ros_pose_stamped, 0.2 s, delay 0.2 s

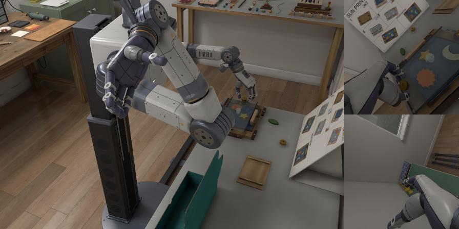R 300 -533 645, 66 -75 5, -62 -58 -53, 96, tips 15 -12 123, 21 106 124, 4 106 125, -13 107 122, -28 104 102. L 419 385 53, -1 0 -100, -94 33 1, 35, tips 15 -22 124, 24 -71 125, 6 -72 125, -10 -40 64, -22 -39 56. Base. Camera 524 -985 940, -27 76 -59, 95 31 -3
right_pose: {position: {x: 0.3002, y: -0.5333, z: 0.6445}, orientation: {x: 0.526, y: -0.446, z: 0.717, w: 0.104}}
right_gripper: {position: 0.0960}
right_thumb: {thumb_x: 0.0150, thumb_y: -0.0120, thumb_z: 0.1231}
right_index: {index_x: 0.0211, index_y: 0.1056, index_z: 0.1242}
right_middle: {middle_x: 0.0039, middle_y: 0.1063, middle_z: 0.1253}
right_ring: {ring_x: -0.0125, ring_y: 0.1067, ring_z: 0.1216}
right_little: {little_x: -0.0281, little_y: 0.1044, little_z: 0.1022}
left_pose: {position: {x: 0.4189, y: 0.3855, z: 0.0527}, orientation: {x: 0.578, y: -0.816, z: -0.003, w: 0.005}}
left_gripper: {position: 0.0345}
left_thumb: {thumb_x: 0.0153, thumb_y: -0.0220, thumb_z: 0.1243}
left_index: {index_x: 0.0238, index_y: -0.0714, index_z: 0.1252}
left_middle: {middle_x: 0.0065, middle_y: -0.0717, middle_z: 0.1252}
left_ring: {ring_x: -0.0097, ring_y: -0.0401, ring_z: 0.0637}
left_little: {little_x: -0.0216, little_y: -0.0394, little_z: 0.0559}
base: {forward: 0.0000, left: 0.0000, turn_left: 0.000}

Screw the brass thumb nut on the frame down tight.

right_pose: {position: {x: 0.3010, y: -0.5334, z: 0.6443}, orientation: {x: 0.526, y: -0.446, z: 0.717, w: 0.104}}
left_pose: {position: {x: 0.4200, y: 0.3862, z: 0.0524}, orientation: {x: 0.889, y: -0.457, z: -0.001, w: -0.001}}
left_gripper: {position: 0.0260}
left_thumb: {thumb_x: 0.0153, thumb_y: -0.0270, thumb_z: 0.1243}
left_index: {index_x: 0.0238, index_y: -0.0674, index_z: 0.1252}
left_middle: {middle_x: 0.0065, middle_y: -0.0667, middle_z: 0.1252}
left_ring: {ring_x: -0.0097, ring_y: -0.0402, ring_z: 0.0655}
left_little: {little_x: -0.0215, little_y: -0.0393, little_z: 0.0588}
base: {forward: -0.0001, left: -0.0002, turn_left: 0.000}
